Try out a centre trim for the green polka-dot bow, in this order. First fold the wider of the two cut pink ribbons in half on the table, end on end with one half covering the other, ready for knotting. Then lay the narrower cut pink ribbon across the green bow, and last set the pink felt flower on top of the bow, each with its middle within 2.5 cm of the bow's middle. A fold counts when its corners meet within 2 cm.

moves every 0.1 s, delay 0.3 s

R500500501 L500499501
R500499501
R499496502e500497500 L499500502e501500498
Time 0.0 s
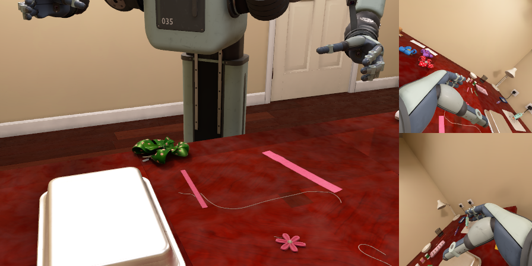C523 R429522459556506417418492444081t513490603i518589604m503590605r489590602e392477543 L562543436416508446445492583081t513510603i518411604m503411605r489410602e607494527

R499493502e499495500 Le503500496
R500490501e499492499 L499500501e504499494
R500488501e500489499 L500500501e504498492
R499486501e500486500 Le504497490
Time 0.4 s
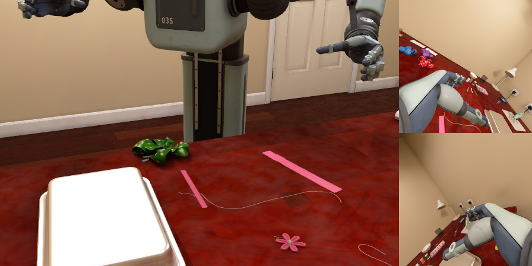C523 R429520459556506417418492443081t513490603i518589604m503590605r489590602e392475543 L562543436416508446445492583081t513510603i518411604m503411605r489410602e608494526

R499484501e500484500 Le505497489
R500481502e499482499 Le505497488
R500479502e499481499 Le505497487
R499479501e500481499 L499500501e504497486
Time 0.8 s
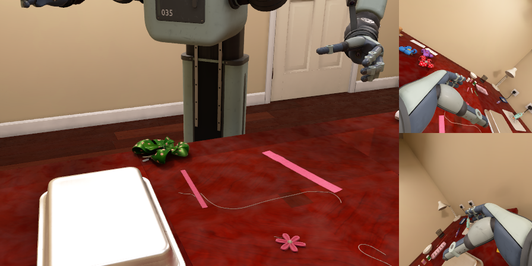C523 R429514459556506418418492443081t513490603i518589604m503590605r489590602e392469543 L562543436416508446445492583081t513510603i518411604m503411605r489410602e610493522

R499479501e500480500 Le503496485
R500479501e500480500 Le502496485
R500479502e500480499 Le501496485
R499480502e500481499 Le501496485
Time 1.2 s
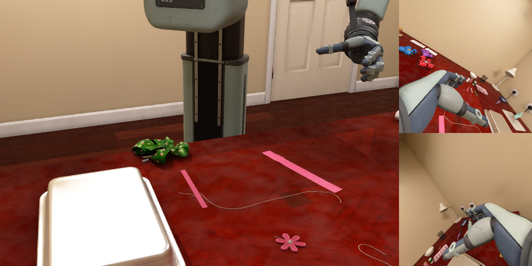C523 R429505459556506418418492443081t513490603i518589604m503590605r489590602e392460543 L562543436416508446445492583081t513510603i518411604m503411605r489410602e612491517

R499482502e500483499 Le500496486
R499484501e500484500 Le499496487
R500486501e500486500 L499499502e499496488
R500487502e500488500 Le499497491
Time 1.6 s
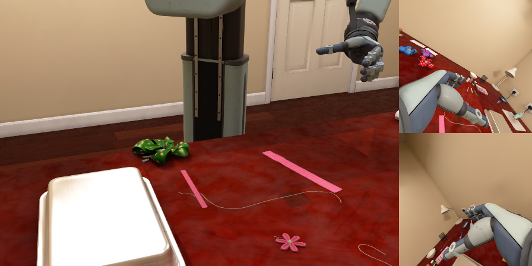C523 R429497459556506417418492444081t513490603i518589604m503590605r489590602e392452543 L562543436416508446445492583081t513510603i518411604m503411605r489410602e612489510

R499490502e500491499
R499494502e500494499 L499498501
R500497502
hold
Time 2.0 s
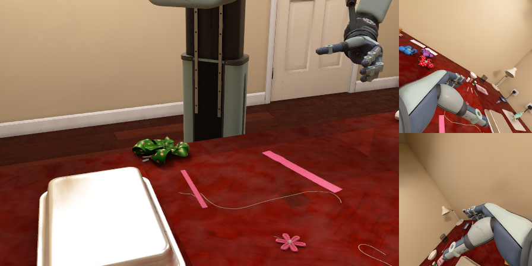C523 R429492459556506418418492443081t513490603i518589604m503590605r489590602e391446543 L562543436416508446445492583081t513510603i518411604m503411605r489410602e611488506

hold
hold
R499499501 Lm500502500
Li498500500m500517498r500511501
Li496500500m500540486r500539494
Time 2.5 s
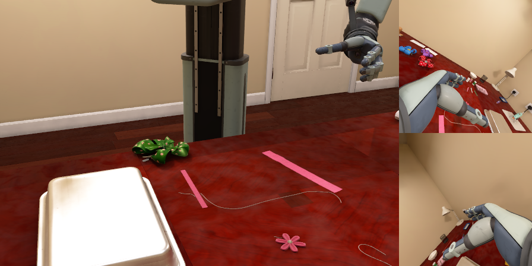C523 R430491459556506418418492443081t513490603i518589604m503590605r489590602e392446543 L562543436416508446445492583081t513510603i518411604m503411605r489410602e611488506

Li496500500m501547466r501552474
Li497500500m502534461r502541458
Lm502514472r502519461
Lm501503488
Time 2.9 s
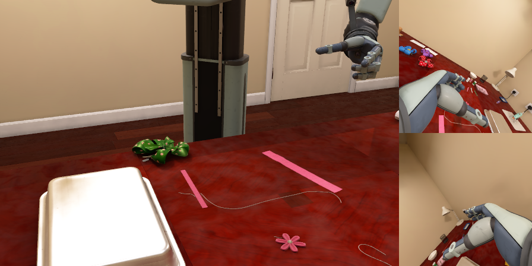C523 R429491459556506418418492443081t513490603i518589604m503590605r489590602e392445543 L562543436416508446445492583064t513510603i514411604m504457582r491457587e611488506

Lm500500496
Lt500499500r500500497
L499502502503501495500t500496501i500503501
L498506503506501488500t500493501i500507501
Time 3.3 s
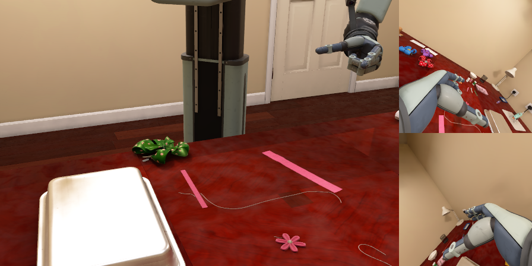C523 R429491459556506418418492443081t513490603i518589604m503590605r489590602e392445543 L562543436416508446445492583061t513511603i513411604m505463563r492466557e611488506

L498509504508501484500t500491501i500510501
L497510503509501483500t500489500i500511500
L497509503509500483500t500489500i500510500
L497509503509500483500t500489500i500510500
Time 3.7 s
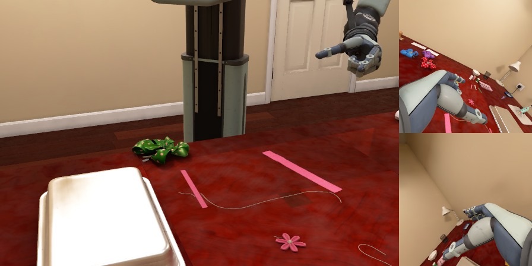C523 R429491459556506418418492443081t513490603i518589604m503590605r489590602e392445543 L561546437418524448445494583050t513504604i513419605m505463563r492466556e612483509

L497510502509501484500t500489500i500510500
L496510503510501484500t500493500i500505500
L496509503510501483500t501487499i501512499m500500499r500500499
L496509503509501483500t500501500i500501500m500501500r500500499e497492494
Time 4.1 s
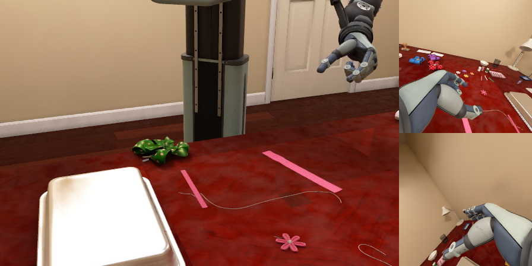C523 R429491459556506417418492444081t513490603i518589604m503590605r489590602e392445543 L560553438429554455445496583028t513489605i513433605m505463563r492466556e611478512

L496510502509500484500t499500500i499503500r500499500
L495511502509500484500t499499500i499501500r500500501
L495511502509501484500t501481496i502518496m500500498r500500499
L495511503510501484500t500499500i500501500m500499500r500501500
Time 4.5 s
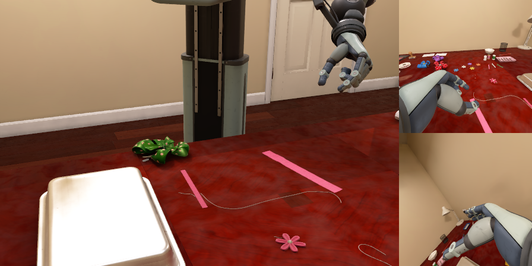C523 R429491459556506417418492443081t513490603i518589604m503590605r489590602e392445542 L559558438445576465445499583022t513485604i513437605m505464562r492466555e610474511

L497507502507500488500t500503501
Lr500500501
hold
Lt500501500
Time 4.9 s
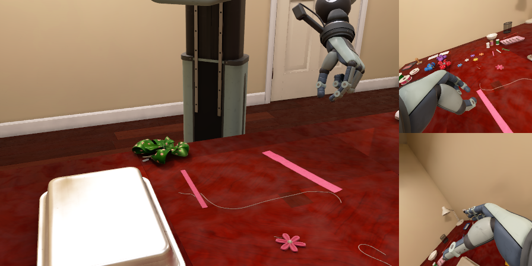C523 R429491459556506417418492444081t513490603i518589604m503590605r489590602e392445542 L558562439460588474445500584014t513480604i513442605m505463562r492467555e610476505

hold
hold
hold
L499499502
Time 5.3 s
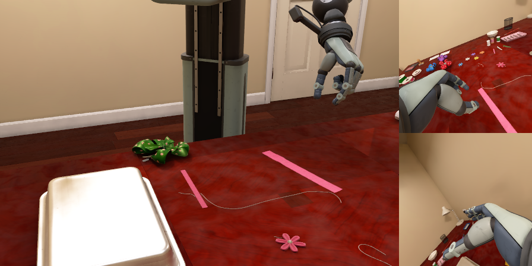C523 R429491459556506417418492443081t513490603i518589604m503590605r489590602e392445542 L558562439461588474445500584019t512483605i513439605m505463562r492466556e610476505

L499499503
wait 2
L500499501
hold
Le503508506
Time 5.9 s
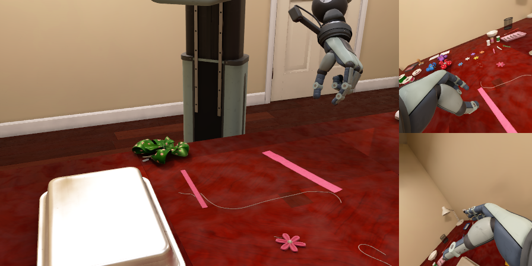C523 R429491459556506418418492443081t513490603i518589604m503590605r489590602e392445542 L558562440461588475445500584019t512483605i513439605m505463562r492466556e610476505

Le505513510
Le505514510
Le504513508
Le504515509
Le503514509
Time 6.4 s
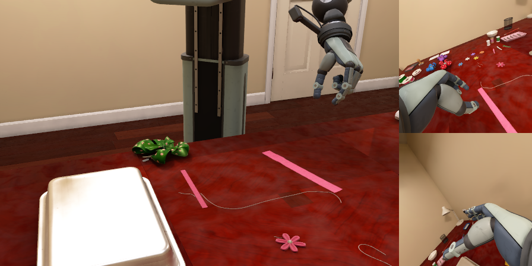C523 R429491459556506418418492443081t513490603i518589604m503590605r489590602e392445543 L558562440461588474446500584019t512483605i513439605m505463562r492466556e611480508

Le503515508
Le502516509
Le502517509
Le501517508
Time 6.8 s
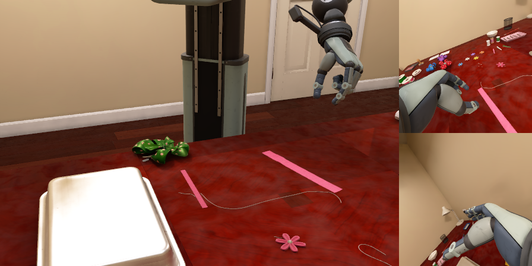C523 R429491459556506418418492443081t513490603i518589604m503590605r489590602e392445543 L558562439461588474445500584019t512483605i513439605m505463562r492466556e613487512

Le501518508
Le501520509
Le500519508
L499500502e499520508
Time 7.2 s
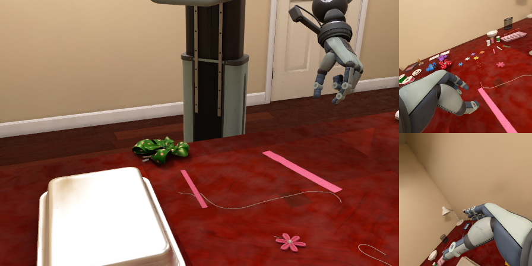C523 R429491459556506418418492443081t513490603i518589604m503590605r489590602e392445543 L558562440461588474445500584019t512483605i513439605m505463562r492466556e613494516

Le498522508
Le497523507
Le496524507
Le494526507
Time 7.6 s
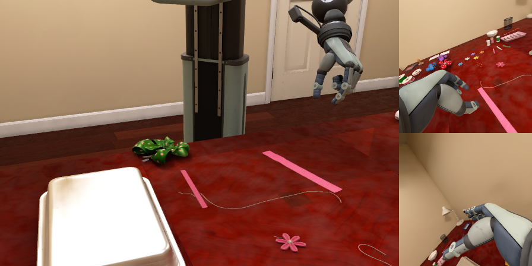C523 R429491459556506418418492443081t513490603i518589604m503590605r489590602e392445542 L558562440461588474445501584019t512483605i513439605m505463562r492466556e613504520

L498502501502501499500e495520498
L493511500505501493500e499498468
L489518498507500488500
L489519497508500487500
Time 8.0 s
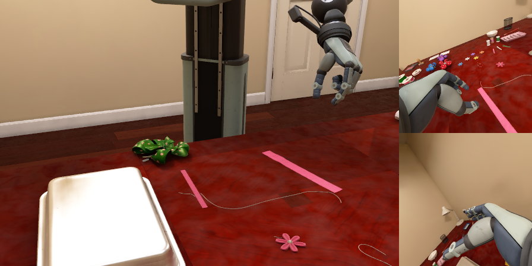C523 R429491459556506418418492443081t513490603i518589604m503590605r489590602e392445543 L558563440461589475446500584019t512483605i513439605m505463562r492466556e610514522

L490518497508500488500
L491517498507500489500
L492516499506500489500e450455424
L491516499507500488500e438466432
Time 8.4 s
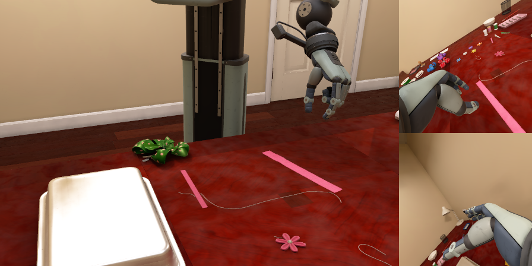C523 R429491459556506417418492444081t513490603i518589604m503590605r489590602e392445543 L554572439478597486446500584019t512483605i513439605m505463562r492466556e606499492

L489518497508500487500e431480442
L489517499506500490500
L493508500503500495500
hold
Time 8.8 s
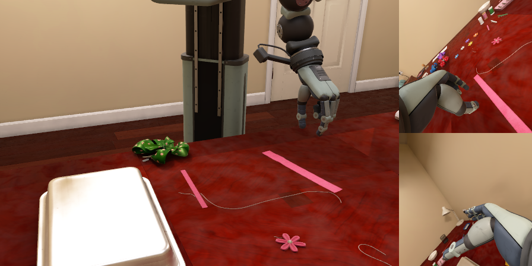C523 R429491459556506417418492444081t513490603i518589604m503590605r489590602e392445543 L550581438498600498447500585019t512483605i513439605m505463562r492466556e582485462

hold
hold
hold
hold
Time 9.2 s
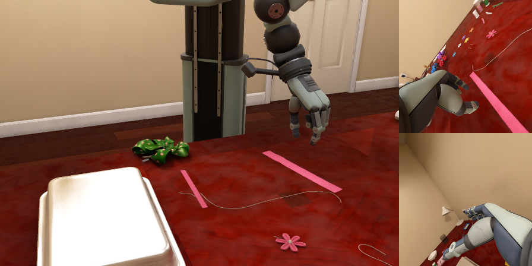C523 R429491459556506417418492443081t513490603i518589604m503590605r489590602e392445543 L550582438500600500447500585019t512483605i513439605m505463562r492466556e575485458

L499499500
hold
hold
L500499501
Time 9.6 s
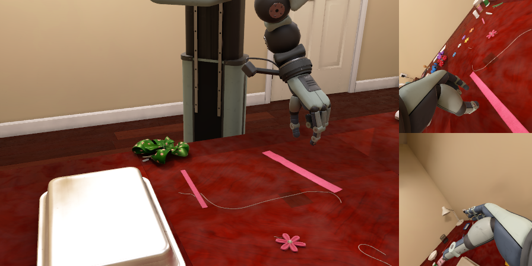C523 R429491459556506417418492443081t513490603i518589604m503590605r489590602e392445543 L549582438500600500447500585019t512483605i513439605m505463562r492466556e575485458

hold
L500500500
R500500502 L498508498
L495517496499500499500
L495520495
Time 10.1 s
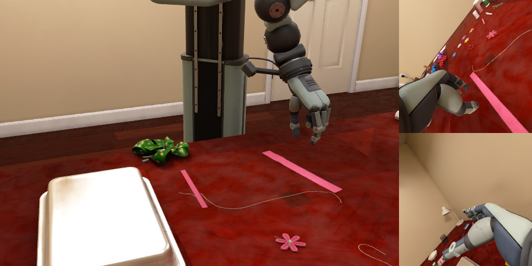C523 R429491459556506418418492443081t513490603i518589604m503590605r489590602e392445543 L549582437500600500447500585019t512483605i513439605m505463562r492466556e575485458

L495519496
L497516498
L499512499
L500510500
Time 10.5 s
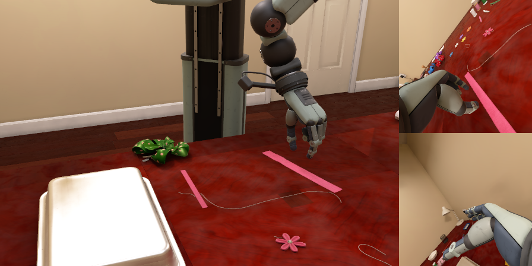C523 R429491459556506417418492443081t513490603i518589604m503590605r489590602e392445543 L547591435501600499447501585019t512483605i513439605m505463562r492466556e569490455

L500508501
L500505501
hold
hold
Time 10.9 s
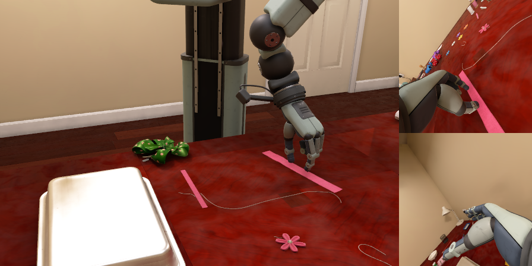C523 R429491459556506418418492443081t513490603i518589604m503590605r489590602e392445543 L547596435501600499447501585019t512483605i513439605m505463562r492466556e567493454

hold
L500502501500500500500
L500503501501500501500t501500500
hold
Lt502501500
